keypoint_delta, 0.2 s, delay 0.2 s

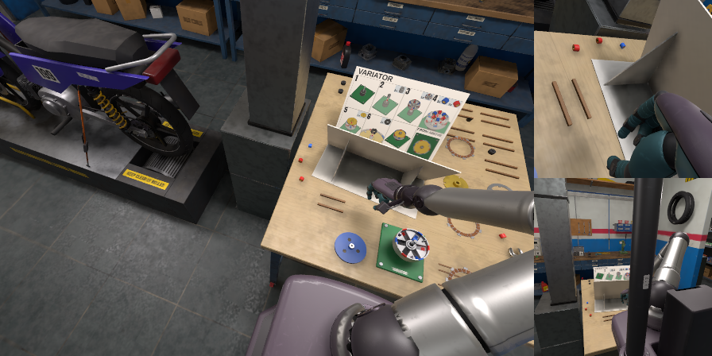R 354 778 393, -1 100 -2, -29 2 96, 13, tips 15 27 124, 15 67 125, 6 43 74, -10 40 66, -21 39 60. Base. Camera 908, 0 85 53, 100 0 0

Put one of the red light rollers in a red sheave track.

R427524553494501498510500510t500500500i500500500m500500500r500500500l500500500 B500500500
